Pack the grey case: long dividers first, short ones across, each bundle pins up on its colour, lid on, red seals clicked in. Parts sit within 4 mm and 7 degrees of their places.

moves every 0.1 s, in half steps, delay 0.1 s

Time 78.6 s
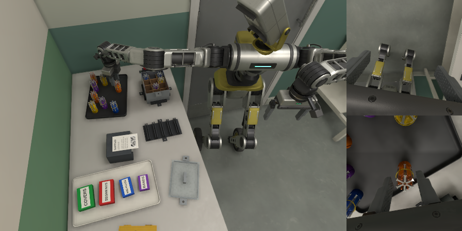C555 R422716460501600500526500596040e482644424 L603662365500600500400500499110e668619394

hold
R499498497500500500488
hold
R500500500
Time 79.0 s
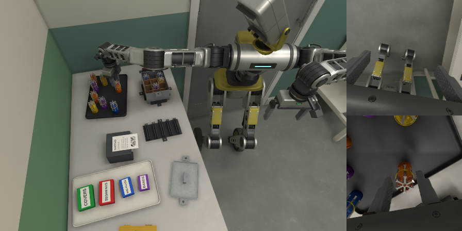C555 R422717460500600500527500596031e482644424 L603662365500600500400500499110e668619394

hold
R500500500500500500496
R500488500
R500472500
R500446500
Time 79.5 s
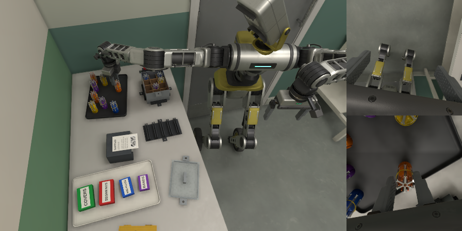C555 R422715460500600500527500596031e482643424 L603662364500600500400500499110e668619394

R503422499
R515420497500502500500
R536432493499506497500
R569454489499508497500
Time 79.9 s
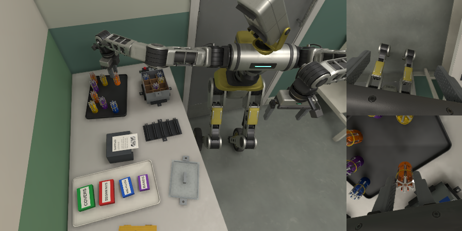C555 R425700460500600500528500596031e485638422 L603662365500600500400500499110e668619394

R597472485499510497500
R613488481499512497500
R618498481500514496500
R620502482500514496500
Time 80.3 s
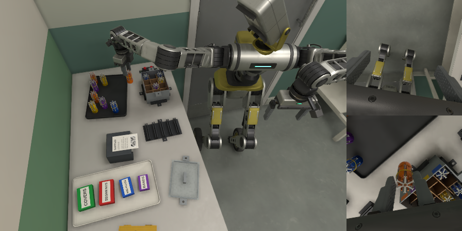C555 R446694456501600499536501593031e496630410 L603662364500600500400500499110e668619394

R620502482500512496500
R618500481500512496500
R615500482500512496500
R601502485499512497500
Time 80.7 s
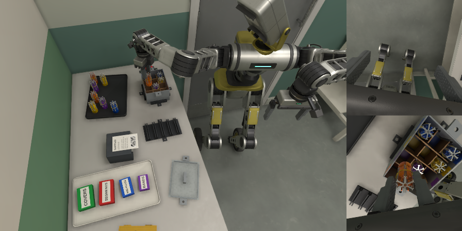C555 R471694452502600498545500589031e512627398 L603662364500600500400500499110e668619394

R583502488499510497500
R558502492499506497500
R536502493499504497500
R518500497
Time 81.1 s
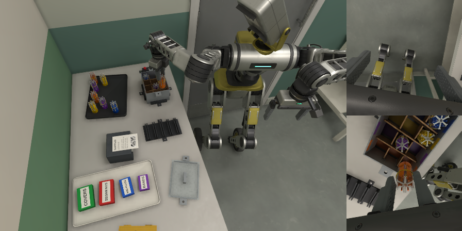C555 R487694449503600497550501587031e524627392 L603662364500600500400500499110e668619394

hold
hold
R499512502501500498500
R499524502
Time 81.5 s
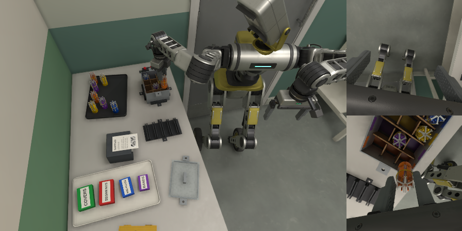C555 R489694449504600497551500586031e525627391 L603662365500600500400500499110e668619394

R499536502
R499544502
R500550500
R500554500
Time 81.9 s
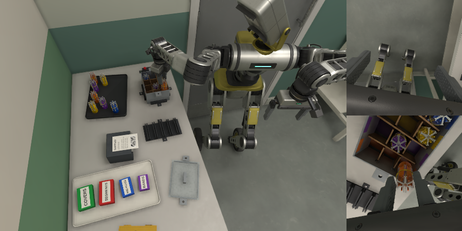C555 R489703449505600498551500586031e522629391 L603662365500600500400500499110e668619394

R500554500
R502550501
R502538501
R500526500
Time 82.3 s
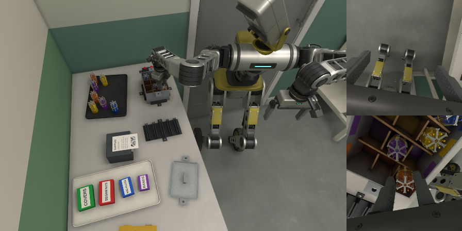C555 R489714450505600498551499586031e518632392 L603662364500600500400500499110e668619394

hold
R500504500
R500502500
hold
R500500500
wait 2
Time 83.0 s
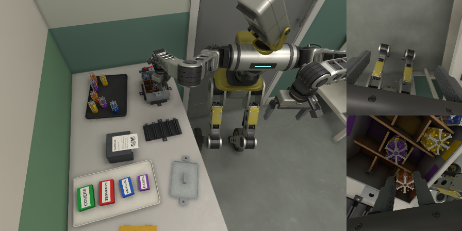C555 R489717450505600498551500586031e516633392 L603662364500600500400500499110e668619394

hold
R500500500500500500510
R500500500500500500504
hold
hold
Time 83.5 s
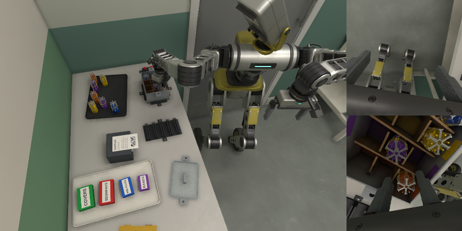C555 R489717450504600498551500586037e516633392 L603662364500600500400500499110e668619394

hold
R500488500
R498472499
R488462493
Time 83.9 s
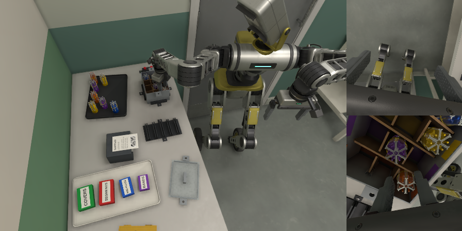C555 R489716450505600498551500586035e517633392 L603662364500600500400500499110e668619394

R472460488
R441470475500504500500
R411484462502506501500
R395496454502508501500
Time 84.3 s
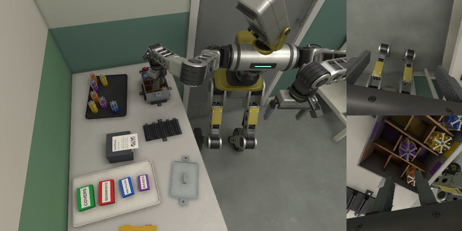C555 R482708447504600498552500586035e519632391 L603662365500600500400500499110e668619394

R387500452501510503500
R385500451501510503500
R387500452501510503500
R387502452500510504500
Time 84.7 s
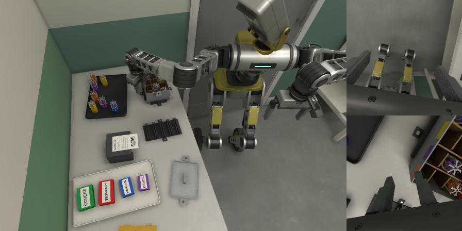C555 R458707436504600499557499582035e511637393 L603662365500600500400500499110e668619394

R388502453500510504500
R400500457501508503500
R416502465501506503500
R441502475500506504500
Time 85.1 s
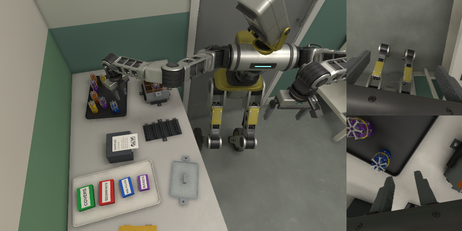C555 R434707426502600500563499578035e500643399 L603662364500600500400500499110e668619394

R464500486
R482500494
R494500499
R498500499
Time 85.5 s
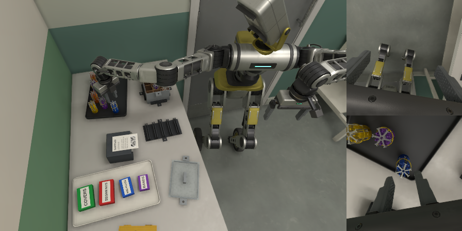C555 R425707423500600500565500576035e495646404 L603662364500600500400500499110e668619394

R498500499500500500500
hold
hold
R502510501500500500505
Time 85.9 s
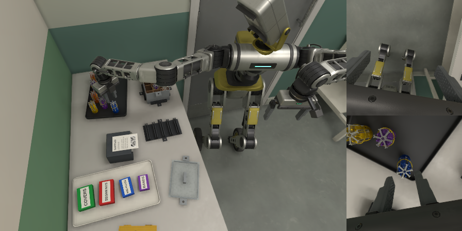C555 R425707422500600500565500576035e494646404 L603662364500600500400500499110e668619394

R502520501
R500532500
R498536499
R500530500
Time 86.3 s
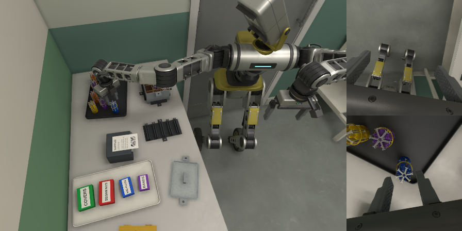C555 R425712422500600500565500576040e494647404 L603662364500600500400500499110e668619394

R500520500
R500510500
hold
hold
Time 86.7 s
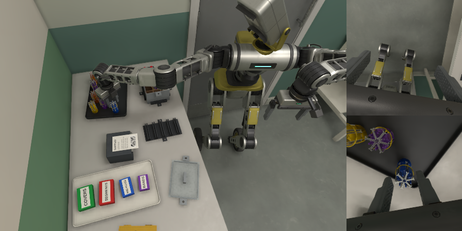C555 R425716422500600500565500576040e494649404 L603662364500600500400500499110e668619394

R500500500500502500488
hold
hold
hold
R500496500502498501496
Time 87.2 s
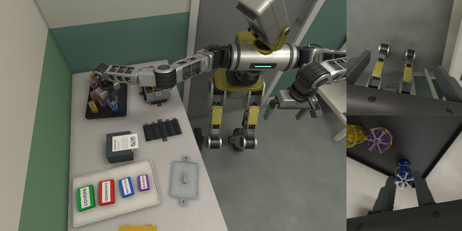C555 R425716422500600500565500576031e494649404 L603662364500600500400500499110e668619394

R500484500
R500466500500500500500
R500438500
R503416502500502500500
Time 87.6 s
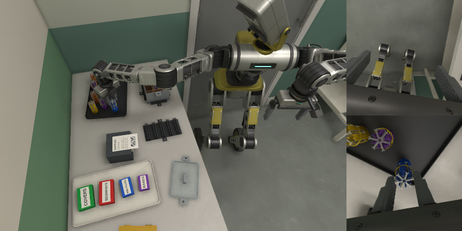C555 R425711422500600500565500576030e494648403 L603662364500600500400500499110e668619394

R518420517500508500500
R535438539500514500500
R556462563500522500500
R574480580500528500500
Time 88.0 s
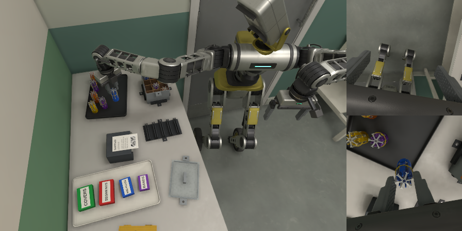C555 R430695428499600500571500571030e497640403 L603662364500600500400500499110e668619394

R582492590500528500500
R583498592501528498500
R583502592501530498500
R583502592501530498500
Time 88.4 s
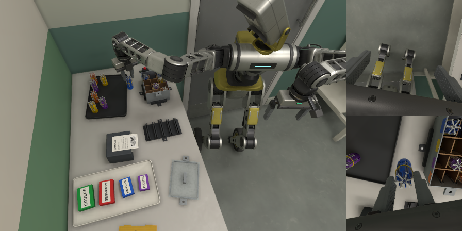C555 R448693448499600500584501554030e503636400 L603662364500600500400500499110e668619394

R583500592501530498500
R579502590501528498500
R570502578501524498500
R558500564503520499500
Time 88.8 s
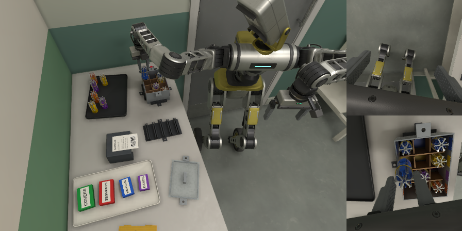C555 R466694467499600500594501534030e501634403 L603662365500600500400500499110e668619394

R539500544503514499500
R523502528501510498500
hold
R502500504
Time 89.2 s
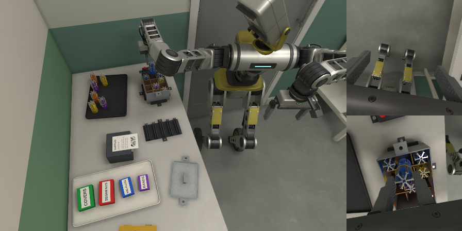C555 R473694475500600500597500525030e497634407 L603662365500600500400500499110e668619394

hold
hold
R498514499
R498530499499498502500
R499544502
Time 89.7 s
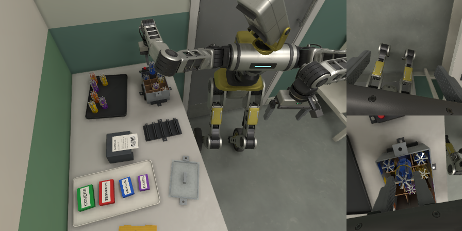C555 R473696475500600500597500525030e497634407 L603662364500600500400500499110e668619394

R500554500
R500562500
R500562500
R500548500
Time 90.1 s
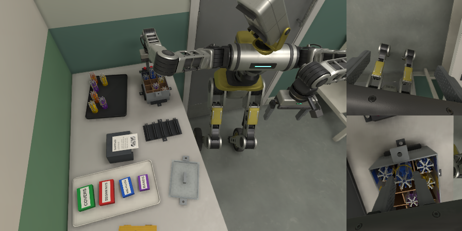C555 R473708476500600500597500526030e495636408 L603662364500600500400500499110e668619394

R502532501
R502516501
hold
R498500499
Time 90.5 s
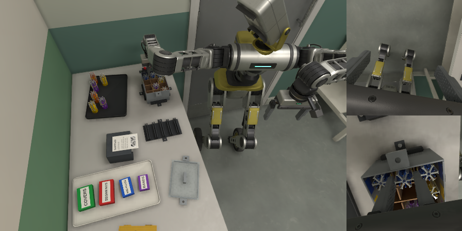C555 R473714476499600500597501526030e493637410 L603662364500600500400500499110e668619394

hold
hold
hold
R500500500500500500510
R500500500500500500503
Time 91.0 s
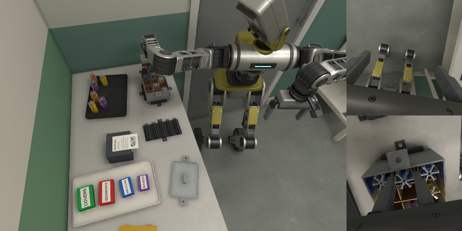C555 R473714476499600500597501526033e493637410 L603662364500600500400500499110e668619394

R500492500
R500478500
R492470493
R478470482
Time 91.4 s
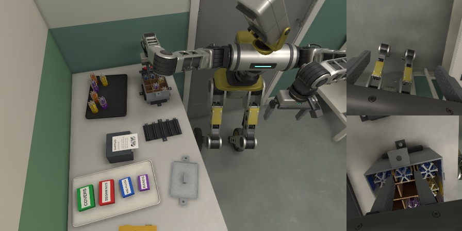C555 R473711475499600500597501525033e493637409 L603662365500600500400500499110e668619394

R455476467498494499500
R430486450498486499500
R414496438500480500500
R405500433500478500500
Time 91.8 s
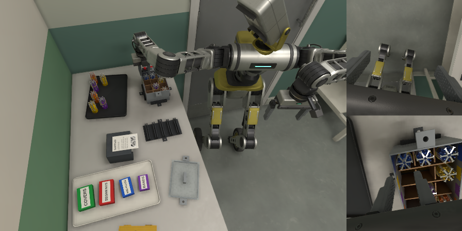C555 R461707467500600500595500532033e496636406 L603662365500600500400500499110e668619394

R404500430500476500500
R406500431500476500500
R406500431500476500500
R403502432499476502500
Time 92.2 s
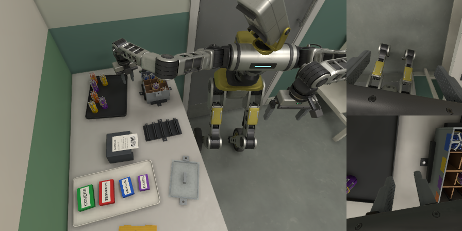C555 R440707452501600500587499549033e495638406 L603662364500600500400500499110e668619394

R403502432499476502500
R407500434499476502500
R415500439497478501500
R427500450497482501500
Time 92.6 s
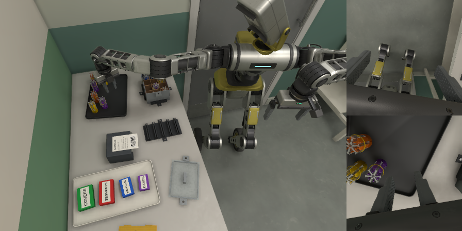C555 R420707437501600500577499564033e489644412 L603662364500600500400500499110e668619394

R445502463500486500500
R465502477500492500500
R481500489499496502500
hold
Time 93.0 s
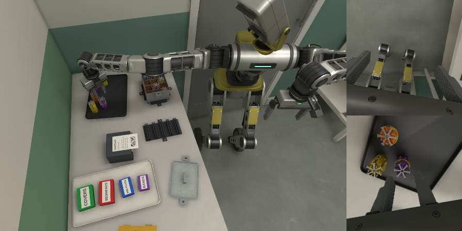C555 R409707429501600500571499570033e481650423 L603662364500600500400500499110e668619394

R498500499
hold
hold
R500510500500498500506
R500522500500496500500
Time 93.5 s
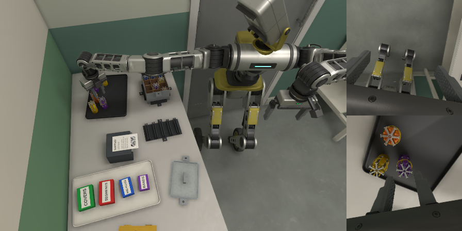C555 R409707429500600500571500571033e481650424 L603662364500600500400500499110e668619394

R499534502500496500500
R501538503500496500500
R501530503
R500520500
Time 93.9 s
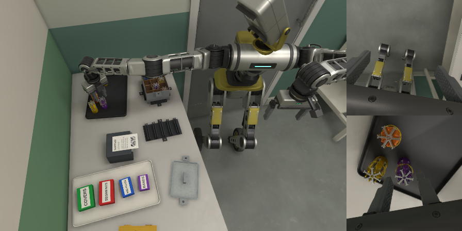C555 R409714429500600500569500573039e480653423 L603662365500600500400500499110e668619394

hold
hold
R500500500
hold
R500500500500500500488
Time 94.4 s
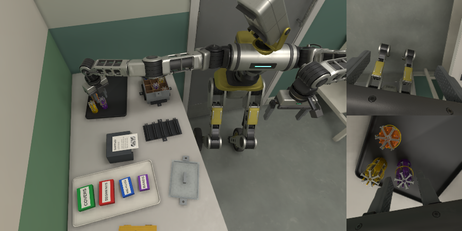C555 R409716429500600500569500573039e480654423 L603662364500600500400500499110e668619394

hold
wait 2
R500498500500500500496
R500484500
R501466498
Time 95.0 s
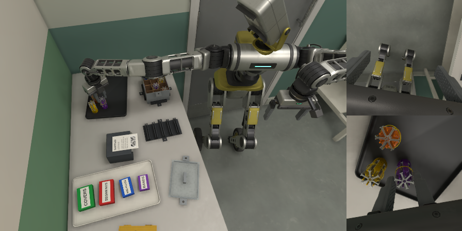C555 R409716429500600500569500573031e480654423 L603662364500600500400500499110e668619394

R501438498
R503418502500496500500
R523422509500490500500
R545436517500486500500
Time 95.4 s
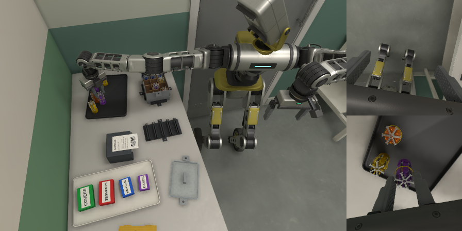C555 R409703429500600500568500574031e481648424 L603662364500600500400500499110e668619394

R567460523500478500500
R584480531500472500500
R597492536501468498500
R607498539501464498500
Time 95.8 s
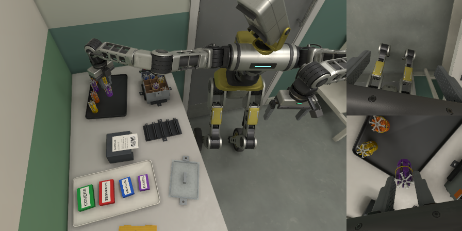C555 R423694434499600499555501583031e491637412 L603662364500600500400500499110e668619394

R615502542503462499500
R616502543503462499500
R616500543501462498500
R616500543501460498500
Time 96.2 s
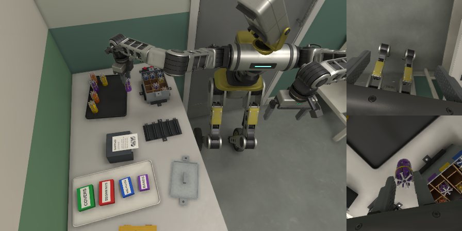C555 R447693443499600500531501595031e506629402 L603662364500600500400500499110e668619394

R616502543501460498500
R614502543501462498500
R604500540501466498500
R589500534501470498500
